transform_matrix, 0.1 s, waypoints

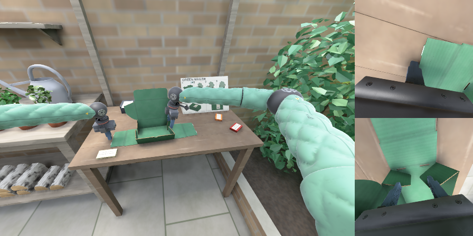R 811 -63 882, 3 18 -98, -99 -10 -5, 68. L 793 333 818, 0 0 -100, 5 -100 0, 0. Base. Head -9 34. Camera 148 -11 1381, 81 -12 -57, -15 -99 0
right matrix: 0.112 -0.993 0.029 0.811 -0.977 -0.104 0.185 -0.063 -0.180 -0.049 -0.982 0.882; gripper: 0.068
left matrix: 0.999 0.054 0.000 0.793 0.054 -0.999 0.001 0.333 0.000 -0.001 -1.000 0.818; gripper: 0.000
base: 0.000 0.000 0.000
head: -0.149 0.599

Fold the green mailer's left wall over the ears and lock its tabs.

right matrix: 0.103 -0.995 -0.003 0.809 -0.979 -0.102 0.175 -0.063 -0.175 -0.015 -0.984 0.869; gripper: 0.069
left matrix: 0.999 0.036 0.001 0.793 0.036 -0.999 0.001 0.327 0.001 -0.001 -1.000 0.810
head: -0.148 0.600
